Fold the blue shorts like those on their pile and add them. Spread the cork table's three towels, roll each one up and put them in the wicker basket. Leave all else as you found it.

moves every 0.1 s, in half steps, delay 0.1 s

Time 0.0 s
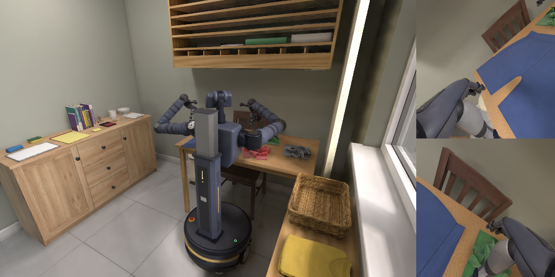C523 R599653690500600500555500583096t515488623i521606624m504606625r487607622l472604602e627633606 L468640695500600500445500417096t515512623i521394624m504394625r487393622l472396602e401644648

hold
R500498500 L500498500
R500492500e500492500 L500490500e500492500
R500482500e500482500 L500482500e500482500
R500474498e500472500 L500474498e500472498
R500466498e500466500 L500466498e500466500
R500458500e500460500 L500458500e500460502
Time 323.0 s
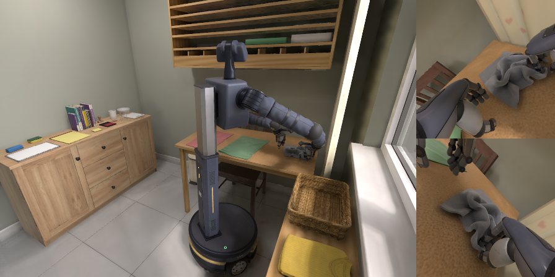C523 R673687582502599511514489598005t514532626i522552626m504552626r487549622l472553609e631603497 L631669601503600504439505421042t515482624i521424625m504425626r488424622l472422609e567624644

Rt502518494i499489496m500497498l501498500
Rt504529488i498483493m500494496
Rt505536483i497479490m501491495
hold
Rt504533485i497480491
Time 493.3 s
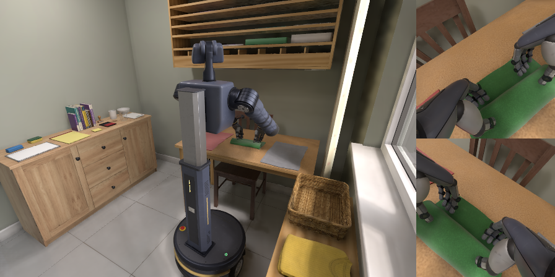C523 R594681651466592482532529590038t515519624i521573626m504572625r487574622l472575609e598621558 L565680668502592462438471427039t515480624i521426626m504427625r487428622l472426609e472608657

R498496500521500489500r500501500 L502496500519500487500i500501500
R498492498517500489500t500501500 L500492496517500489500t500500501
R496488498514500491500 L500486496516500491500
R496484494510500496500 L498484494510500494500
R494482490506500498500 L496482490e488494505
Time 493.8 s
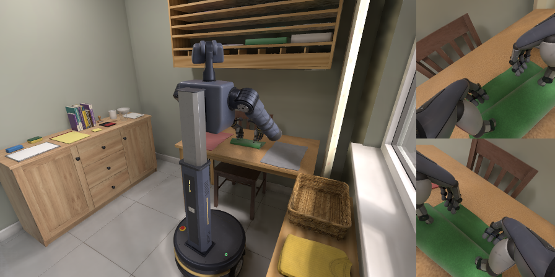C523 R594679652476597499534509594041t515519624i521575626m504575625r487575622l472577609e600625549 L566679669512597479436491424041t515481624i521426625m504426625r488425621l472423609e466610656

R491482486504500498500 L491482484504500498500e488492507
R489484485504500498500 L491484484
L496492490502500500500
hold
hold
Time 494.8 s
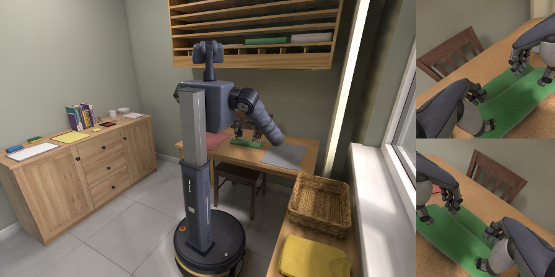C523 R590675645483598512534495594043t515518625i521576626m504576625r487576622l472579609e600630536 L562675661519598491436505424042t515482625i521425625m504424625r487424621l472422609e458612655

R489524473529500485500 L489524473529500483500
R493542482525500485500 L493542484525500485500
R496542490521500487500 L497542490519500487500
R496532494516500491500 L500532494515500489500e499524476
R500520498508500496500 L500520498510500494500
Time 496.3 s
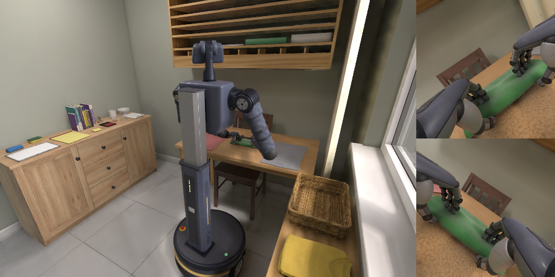C523 R588684639502589545529456585035t515521624i521571626m504571625r487572622l472573609e584641517 L560684656538589524441544432033t515477625i521429625m504428625r488428621l472426609e451627642

R504498506496500502500t500504500i500494500m500495500r500495500l500495500 L502498508496500502500t500495500i500505500m500505500r500504500l500505500
R506492508481500511500t500504500i500494500m500495500r500495500l501495500e559474525 L503494510481500511500t500495500i500506500m500505500r500504500l500505500
R508492508475500515500t500504500i500494500m500495500r500495500l501495500e574464534 L504492510473500515500t500495500i500506500m500505500r500504500l500505500
R508494508471500517500t500504500i500494500m500495500r500495500l500495500 L504492508471500517500t500495500i500506500m500505500r500504500l500505500
R506492508471500517500t500505500i500493500m500495500r500495500l500496500 L504492510473500517500t500495500i500506500m500505500r500504500l500505500
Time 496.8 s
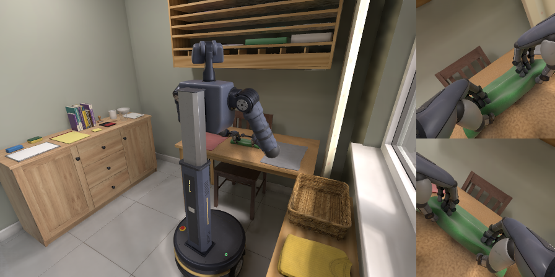C523 R589683641498592539530463588022t515526624i521562626m504564625r488564622l473565609e591638521 L560684658535592518439536429019t515470625i521437626m504435625r488434621l473434609e452624644

R506494508471500515500t500505500i500493499m500495500r500495500l500496500 L504492510473500517500t500494500i500506500m500505500r500504500l500505500
R506496506471500515500t499505500i500492499m500495500r500495500l500496500 L502494508471500515500t499494500i500507500m500506500r500504500l500505500
R506496506471500517500t499506500i500493499m500494500r500495500l500496500 L502496508471500515500t499493499i500507499m500506499r500504500l500506500e524462531
R504496506471500517500t500507499i500493499m500494499r500494500l500496500 L502496508473500517500t500492499i500508499m500506499r500504500l500506500
R504496504473500515500t500509499i500492498m500493499r500494500l500495500 L502496506475500517500t500491499i500508498m500506499r500505500l500506500
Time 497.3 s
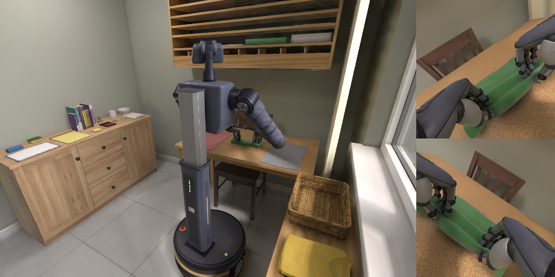C523 R590682642483598513534493594012t515530625i521555626m504558626r488557622l472558609e602629533 L561682659520598492436507424006t515464626i521444626m504442626r488440621l472442609e457616653

R502498502484500509500t500504499i499492498m500493499r500494499l500495500 L500498502483500511500t500495499i500509498m500506500r500505500l500506500
R500500500494500502500i499497499m500493499r500494499l500495500 Li500504499m500507499r500505500l500505500
R500500498m500492499r500495499l500495500 Lm500508499r500505500
Rt500510498i499495499m500497498r500496500 Lt500492498i499504499r500506500
Rt500516496i500494498m500497497 Lt500487497i499507498m500504498r500506500
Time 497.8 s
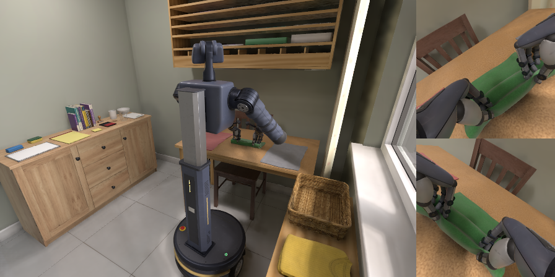C523 R590682642476597501534508594009t515528626i521551626m504552627r487549622l472551609e604626539 L561682659512597480436492424004t515466626i522447626m504447627r488447622l472451610e461611656

Rt501521495i499492497m500496497 Lt501481495i499509497m500504497
Rt501520495i499490497 Lt501478493i499510496m500505496
hold
hold
hold
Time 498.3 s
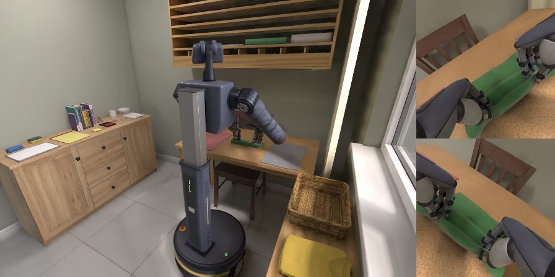C523 R590681642476597501534508594007t515531626i521551626m504553626r487548622l472549609e604626539 L561682659512597480436492424002t516464626i522447626m503447626r488453622l472451609e461612656

R500500498496500502500t501516495i499494498m500497498r500502500l499503501 L500498498496500502500t500484495i498508497m501503498r500497500l500497500
R498498494494500504500t500503498i500510502m500509500r500511501l497512502 L498496496492500504500t500499498i499494500m500491499r499489501l498488502
R498496494496500502500t500489499i500521501m500522500r498526500l499524501 L498494494t499516499i499481501m500481500r498471502l498475501
R496492492498500500500t500483499i500524500m500526500r499527500l501525500 L496494492t500522499i500479500m500478500r499472500l500475500
R494490492t500483499i500520498m500520498r502522498 L496492490t500521499i499484499m501484500r501480499
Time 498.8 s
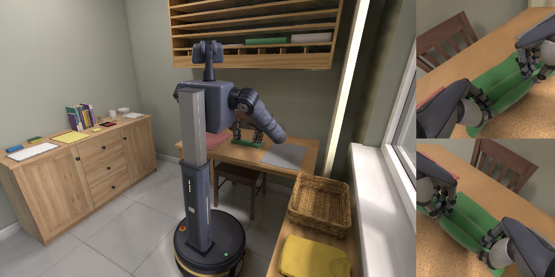C523 R590681641475597498534511593017t515529625i521560628m504562626r486559623l470561611e604626539 L561681658510597477436489424012t515466625i521440627m503438626r486440623l470438611e461611656

R492492490t500491500i500512498m501512498r503514497l501509499 L495490488t500510499i500489498m501491499r502489498l502491499
R491492488t500498500i500505499m500502499r502505499l501506499 L495492486i500494499l501494499
R491492486m500498500r500500501l501504499 L493494484r500499500l501496499
R489496485m500497501r499497501 L491496482
R487498485 L491498482r500502500
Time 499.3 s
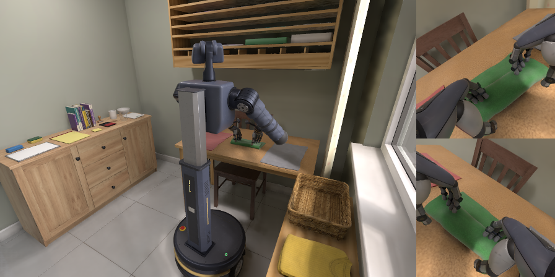C523 R588679638475597497534511593052t515514625i521580626m504581625r488582621l472581610e605626537 L559679655510597477436489424050t515486624i521421625m504421625r488418621l472418609e459611656

R489502485 L491500484
R491502486 L493502484
R493506486 L493506484
R491510488 L495510486
R492512490 L496510490
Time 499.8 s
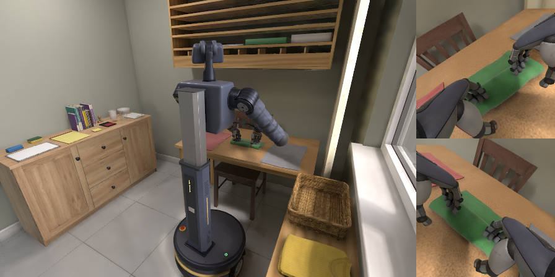C523 R585679634475597497534511593051t515514625i521580626m504580626r487580621l472582609e604627533 L557679650510597477436489424051t515486624i521421625m504420625r488420621l472418609e457612655

R494510494 L498510492
R498508498 L498510496
R500508500 L500510500
R500506500
hold
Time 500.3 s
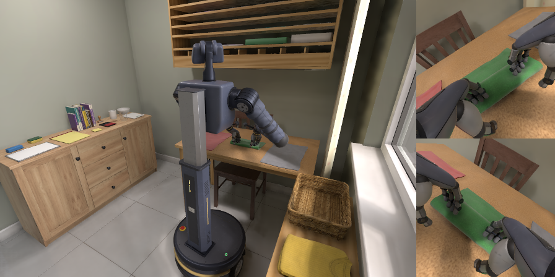C523 R584682633475597498534511593051t515514625i521580626m504580626r487580621l472582609e604628532 L556682649510597477436489424050t515486624i521421625m504421625r488420621l472418609e457613654

Lm499500500
hold
R500504500 L500502502
R504504506m500499499 L504502508r499499501
R507504514 L507502514m500500501
R509502518 L509504516e510492505
R511502517r500502501 L511502517
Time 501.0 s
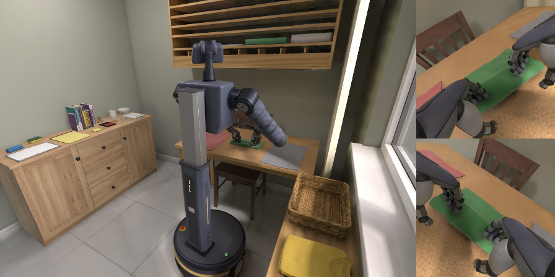C523 R585682635475597497534511593049t515514625i521579626m504577624r488578621l472582609e603628533 L557682651510597477436489424051t515486624i521421625m504420626r487421622l472418609e458613654

R513500517m499502501r500503501 L511500517
R513502519m499503501 L511500517r500498500
R511502519r500504501 L511502517m500499500
R511502519m500503501 L509502518r500498499
R513500519 L509500518
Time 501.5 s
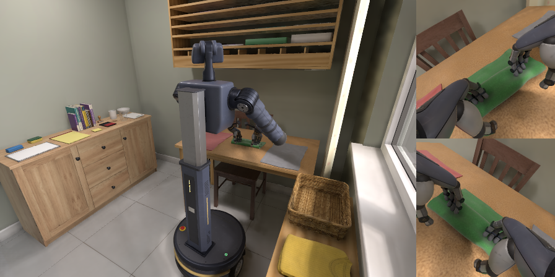C523 R587682639475597497534511593049t515514625i521579626m504578625r488579622l472582609e603627537 L560682655510597477436489424050t515486624i521421625m504421626r487420622l472418609e461612655

R511502517m500504501 L509500516
R507502512r499504500 L506500510
hold
Lm500499499
Lr501499501
R504500504t500504500i500496500m500498501r500497500l500496500 L502500502t500496500i500504500m500504500r501503501l500504500
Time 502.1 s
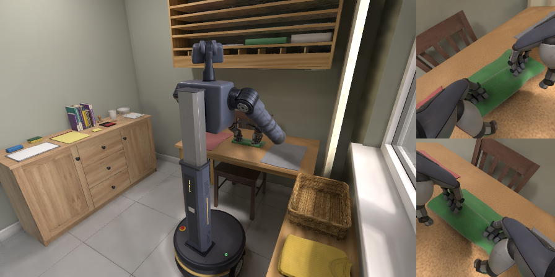C523 R589682641475597497534511593050t515514625i521579626m504579625r488580622l472582609e603626540 L561682658510597477436489424050t515486624i521421625m504421625r487420621l472418609e462611656

R508488504502500498500t500512500i500488500m500489501r500488500l500488500 L504490506504500500500t500488500i500512500m500511501r500512500l500512500
R512478507506500496500t500512500i500488500m500488500r500488500l500488500 L506478510508500498500t500488500i500512500m500511501r500512500l500512500
R519474517504498496500t500511500i500487500m500487500r500488500l500488500 L511474519t500489500i500513500m500512500r500512500l500512500
R523476529502498496500t500504500i500494500m500494500r500494500l500495500 L520476531502502500500t500492500i500506500m500506500r500505500l500505500
R528484541t500504500i500496500m500496500r500495500l500496500 L526484545502502502500t500497500i500505500m500505500r500505500l500505500
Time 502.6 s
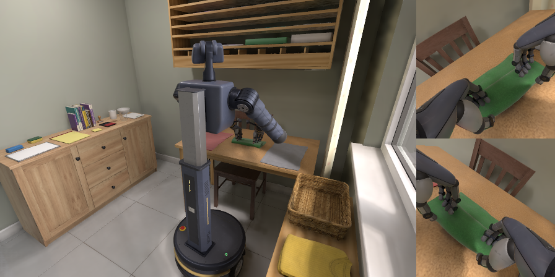C523 R592678644477597500533508594022t515527625i521564626m504565626r488566622l472567609e604625540 L563678661511597480436492424023t515473624i521435626m504435626r488434622l472433609e462610656

R534492548498500498500t500501499r500495500l500495500 L531494553t500497500r500503500l500502500e539480510
R537498550496498498500t500506498i500495499m500497499r500492500l500492500 L533500554500502504500t500496499i500504499m500503499e542482506
R534504548496498498500t500503500i500499500m500499500r500500499l501500500 L533502554498502504500t500498500i500500499m500501500e546486502
R532508544496500498500t500503499i500498499m500499499r500502500l500503500 L528508549498500504500i500499500
R530512543496500500500t501507498i500496499m500498499r500504500 L526512547498500504500
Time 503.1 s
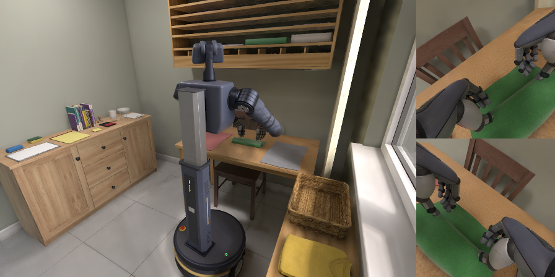C523 R601677657479598496532510594014t515532624i521560625m504561625r488560621l473562609e603620554 L572677675508598480435490425014t515468624i521439625m504438625r488437622l472435609e473606658

R526518537496500502500t500499501i500501500m500501500l500501500 L522518539496500504500
R519524529494500502500 L518522531494500504500
R511526515492500502500 L509528518494500504500
R504526506492500502500 L504528506494500502500
R500524498i500501500 L500526498496500502500
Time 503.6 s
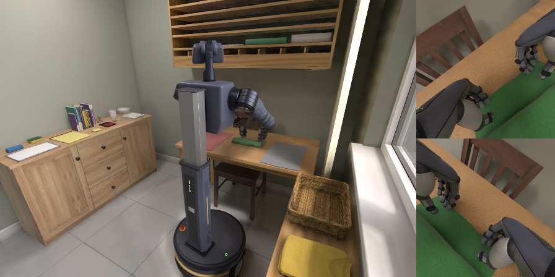C523 R606683664476597490532517593015t515532625i521561625m504562625r488562622l473564609e597614568 L576683683504597475435483426015t515468624i521438625m504438626r488437622l472435609e484606655

R498520496 L498520496
R498514496500500500500 L498512496
hold
hold
R496508494504500498500t500496499i500504500m500504500r500504500l500504500 L496508492504500498500t500504500i500496500m500495500r500496500l500496500
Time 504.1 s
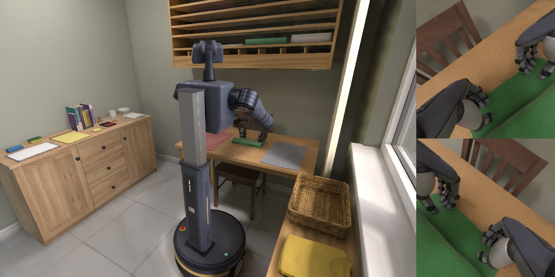C523 R606686664476597490532518593016t515531625i521562625m504562625r488562622l473564609e594614571 L576686683503597474435483426015t515468624i521438625m504438625r488437622l472435609e487607653

R493508488508500496500t500488499i500512500m500514500r500515500l500513500 L493508488508500496500t500512500i500488500m500485499r500486500l500489500
R491506488508500496500t500484500i500517500m500522500r500517500l499516500 L493506486508500496500t500517500i500484500m501482499r500483500l500486500
R492506490506500498500t500487500i500515500m500522500r500519500l500512500e513510475 L495506488i500487500m501478500r500482500l500487500
R494506494504500500500i500511500m501518500r500518499 L500506492502500498500i500491500m501482500r500483499
R496506496502500500500i500504500m501512501r500514499l501502500 L500506496504500498500i500496500m500487500r499487499
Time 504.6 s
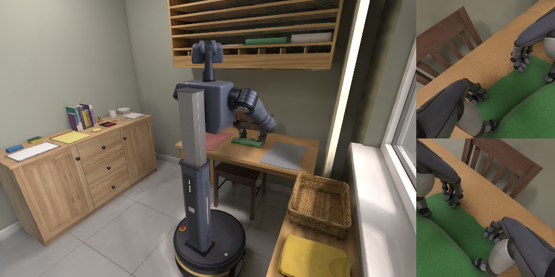C523 R605686662480598496532511594049t515516624i521579625m504580624r488579621l472581610e597617565 L575686680506598480435489425048t515484624i521422625m505420624r488421621l472419609e482608654

R496506496502500500500r500509500 L498506496i500499500r499491500
R496506496502500500500m500505502r500504501 L496506494502500498500i500501500m500495501
R496506496502500500500t500505500i500499500m500503501r500493501l500499500 L496506494t500498500i500501500m500494501r500500501l500502500e492498504
R494506494t500511499i500495500m500498501r500491501 L498506494t500492500i500503500m500501502r500508501
R494506494500500500500t501517498i500492500m500495501r500491501 L498506494500500500500t500486498i500506499m500505501r500510501
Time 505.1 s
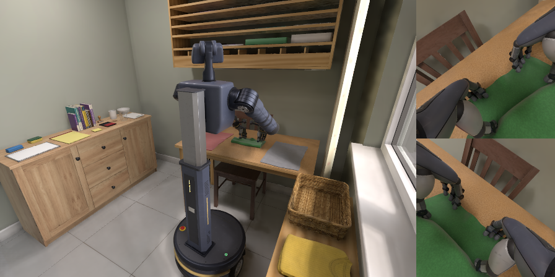C523 R604686661481598499533507594052t515517624i521581625m504586624r488586621l473581610e599619561 L574686679508598483435493425053t515484624i521420625m504412624r487412621l472419609e480609654

R496506494500500500500t501516497i500491499m500494500l500499500 L498506492t501481497i500509499m500507501
R496506494t501508498m500494500r499494500l500497500 L496506492500500500500t501488497r500507500l500502500
Rt499484502i500505501m500495501r499499500l500501500 Lt500497500i500503500m500505500r500507500l500504500
Ri500507501 Lt499503501i500501500m500505500r500507500l501505500
Rm500497501r500501500 L498506498t499505501r500506500l501504500
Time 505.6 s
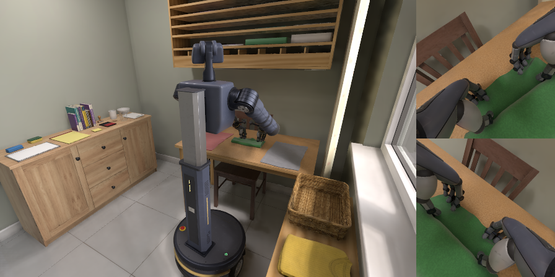C523 R603686660482598500533506594039t515524623i521576625m504581625r487579622l473580610e599620559 L574686678509598484435494425029t516468622i521429625m504418625r488423622l472423609e479609655

Ri500502500 Lt499504501i500499500l500503500
Rm500497500r500501500 Lt500504501r500503500l500502500
hold
Rm500496500r500501500 Lt500503501i500499501r500502500
Lm500500501
R500508496500500500500 L498506498502500500500
R500510498506500496500r500501500 L496508496506500498500m500501500r500502500l500501500
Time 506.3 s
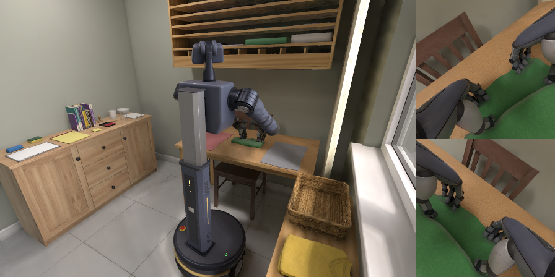C523 R603686661482598500533506594049t515515624i521579626m504579625r488579622l473581610e599620559 L574686679509598484435494425036t515475624i521427626m504421625r488428622l473427609e479609655

R500512500510500494500 L496510496510500496500
R500512498510500496500r500502500 L496512496510500494500
R500512496508500498500m499500501 L498512498508500496500
Rm499501501 L498510498
Rm500502501
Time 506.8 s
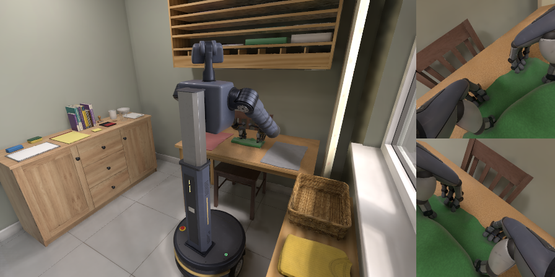C523 R603687661486599509532496595049t515514624i521579626m504577625r488581622l473581610e599622556 L574687678514599493434503425036t515475624i521428626m504421625r488429622l472427609e477612654

R502510498498500500500m500502500r500499500
R502510498m500503500
R504510498t500505500i500495500m500495500r500495500l500497500 L496510500t500497499i500502499m500502500
R508510496m500496500 L492510502t500491498i500505499m500503500
R510512494i500495500m500495500r500495500l500497500 L490510504t501485496i500508498m500505499
Rt499505500i500494500m500495500r500495500l500497500 Lt501486497i500507499
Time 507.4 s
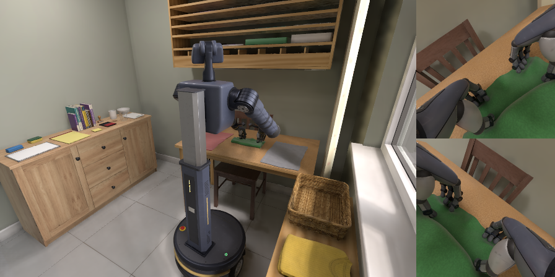C523 R604687661486599508532496595044t516516624i521575626m504574625r488577622l473579610e599622556 L574687678514599492434504425029t516470623i521431625m504422625r488429622l472427609e476612654

Ri500494500r500495500l500497500 Lt501490497i500505499m500505500r500502500l500502500
Rt498505500i500494500m500495500r500495500l500497500 Lt500495498i500503499m500505500r500503500
Rt498506500i500494500m500495500r500495500l500497500 Lt500497499i500503499r499504500l500503500
Ri500494500m500495500r500495500l500497500 Lt500498500i500502500m500504500
Rt498502500i500494500m500495500r500495500l500496500 Li500502500
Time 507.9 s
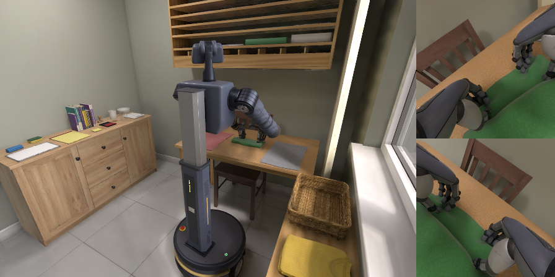C523 R604687661486599509532496595036t517517625i521566626m504570625r488570622l473574610e599622556 L573687679514599493434504425010t517457620i521438623m504427624r488431622l472430609e476612654

Ri500494499m500495500r500495500l500496500 Lt500498500i500502500m500504500r500503500l500502500
Ri500493499m500495500r500495500l500496500 Lt500497500i500503500
R502512496i500494500m500495500r500494500l500495500 Lm500504500r500503500l500502500
Rt498502499m500495500r500494500l500495500 Lt500496499i500503500m500504500r500504500l500502500
Ri500495500m500495500r500494500l500494500 Lt500495498i500504499m500504499r500504500l500503500
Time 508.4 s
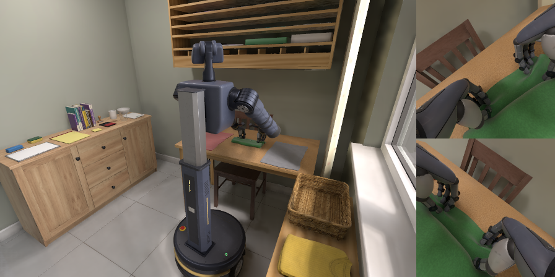C523 R604687661486599509532496595029t517516625i521557626m504564625r488563622l472568610e599622556 L573687679514599493434504425007t517457621i521440624m505429625r487433622l472433609e476612654

Ri500494500m500495500r500494499l500494500 Lm500505499r500504500
Ri500494500m500495500r500493499l500494500
Ri500493499m500495500r500494499l500494500 Li499504499r500504499
Rm500495500r500494500l500494500 Ll500501500
Rm500495500r500494500l500494500
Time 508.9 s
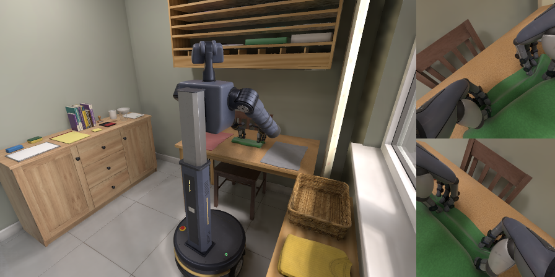C523 R604687661487599509532496595022t517517624i521548625m504558625r488555622l472558610e599622556 L573687679514599493434504425006t517456621i521440624m505431624r487435622l472435609e476612654

Rm500495500r500494500l500494499 Li500505499
Rm500495500r500494499l500494499 Lt500494498
Rm500495500
Rm500495500r500499499
Rm500495500 Li500505498m500504500l500501500
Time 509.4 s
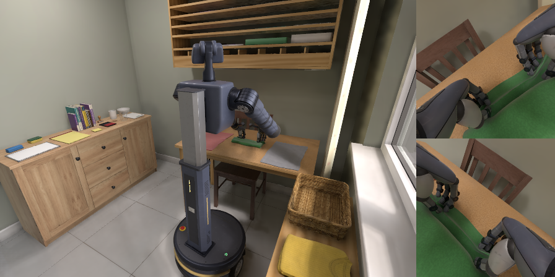C523 R604687661487599509532496595017t516517624i521547624m504551625r487549622l472550609e599622556 L573687679514599493434504425005t516456621i521441624m505431624r487436622l472436609e476612654

Rt499511499m500500499r500499499
Rt500518498i499496499m500498499
Rt501523496i499493497m500496498r501498499 Lt500494498
Rt501520495i499491496m500494498
Rt501517495m500494498 Lr500502499
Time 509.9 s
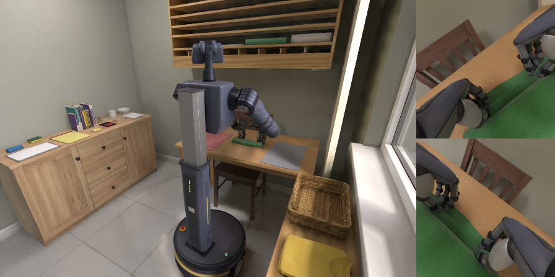C523 R604687661487599509532496595004t516529624i521545624m504549625r488548621l472549609e599622556 L573687679514599493434504425004t516455621i521441624m505432625r487436622l472437609e476612654

Lm500504499l500501500
Rm501494498 Li500506498
R502510494t501518495 L496508498
R502508492m501494498 L496504498
R500506492
R500506494 L498502500
hold
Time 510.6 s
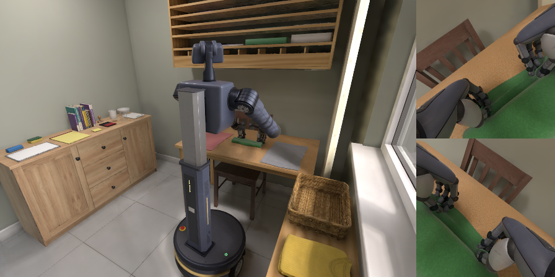C523 R604687661487599509532496595002t516529624i522545624m504548625r488547621l472549609e599622555 L573687679514599492434503425003t516455621i521441624m505434624r487438621l472438609e475612654

R502504496 L498500500t500494498
hold
L498500500
R500504496 Lm499502500l500501500
Li500504499
L500500500t501496499m500502500
hold
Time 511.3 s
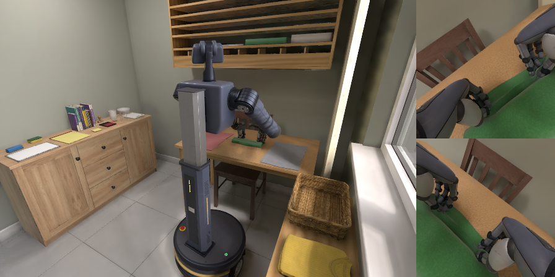C523 R604686660486599508532496595002t516529624i522545624m504547625r488547620l472549609e600622555 L573687679513599492434503425000t516452620i521444624m504436624r487438621l472439609e475611654

Li499504499l500501500
Lt501495498i499505499m500503499
R502502496
Ll500501500
R502502498 L500500500i500506498
L500498500
R500500500 L500498500502500498500
R500498500502500498500 L500498500t502494498
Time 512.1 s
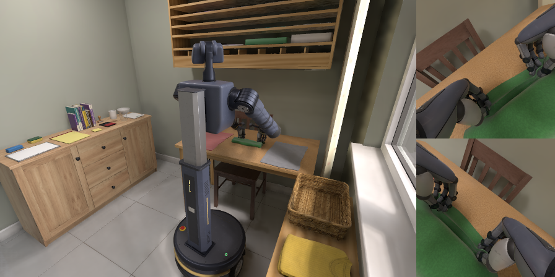C523 R604686660486599508532497595002t516529624i522545624m504547625r488547620l472549609e600622555 L573687679513599492434503425000t515452620i521444625m504437624r487438621l472441609e475611654

L500498500
R500496500 L502494500502500500500l501501500
R502494500502500500500 L502492500i499506498m500503500
R502490500 L500490500502500498500
R500488500502500498500 L500488500m500503499
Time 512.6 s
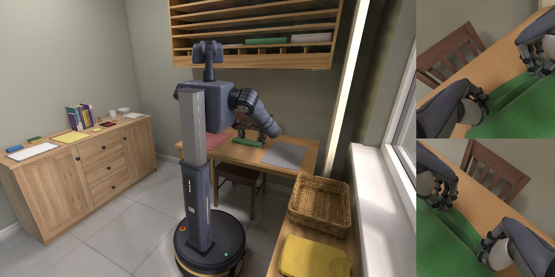C523 R604686660487599509532495594002t516529624i522545624m504547625r488547620l472549609e600623554 L573685679514599494434505425000t515451621i521444625m504437624r487438621l473441609e474611654

R500484500 L500486498m500503499l500501500
R500482500502500500500 L500484500502500500500t502493497
R500486500 L500486500
hold
hold
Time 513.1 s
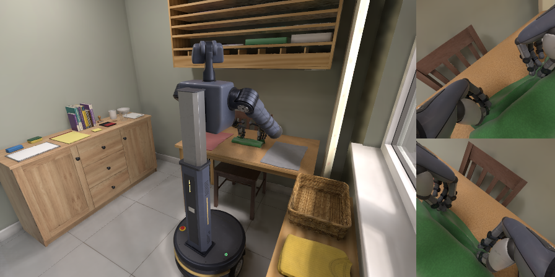C523 R605682660488599511532494594002t516529624i522545624m504547625r488547620l472549609e601622553 L573682679515599495434506425000t514451621i521444625m504438625r487438621l473442609e473611655

R500496502 L500498500
R500486502502500498500 L498488498502500498500
R500474502504500498500 L498474498504500498500e488490509
R500466502506500498500 L498466496506500498500e489486511
R502462504506500498500 L500462496506500498500
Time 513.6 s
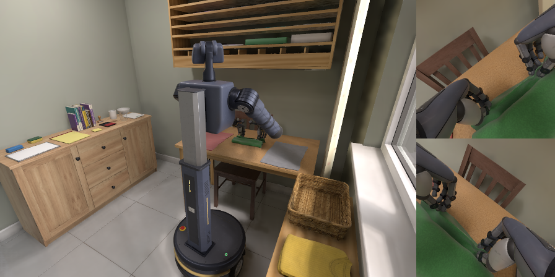C523 R605679661489599512532492594002t516530624i522545624m504547625r488547620l472549609e602622552 L573679679516599497435508425000t514451621i521444625m504438625r487438621l473442609e472610656

R504462504504500498500 L498462496504500498500
R504458504504500498500 L500460498504500498500
R502456504504500498500 L500456500504500498500
R502454506504500498500 L498452500504500498500
R504448506504500498500 L500448498504500498500
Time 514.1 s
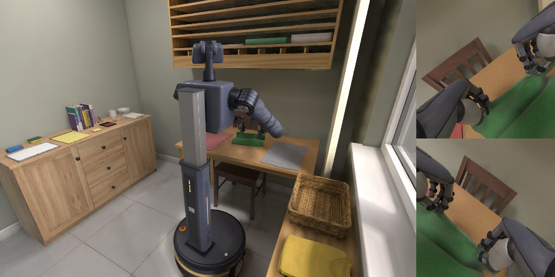C523 R605668662491598517532487594002t516530624i522545624m504547625r488547620l472549609e605620551 L573668679518598501435513425000t514451621i521444625m504438625r487438621l473442609e468606658

R504444508504500498500 L500446500504500498500e493476512
R504444508504500498500 L500444502504500498500e493474514
R502448508504500498500 L502450502502500498500e495478512
R502468504 L502468502
R502488502
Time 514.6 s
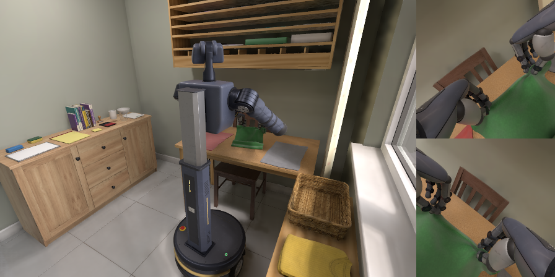C523 R606654664493598520532483593002t516530624i522545624m504547625r488547620l472549609e607617551 L573654679521598504435517426000t514451621i521444625m504438625r487438621l473442609e466601662

hold
hold
hold
hold
hold
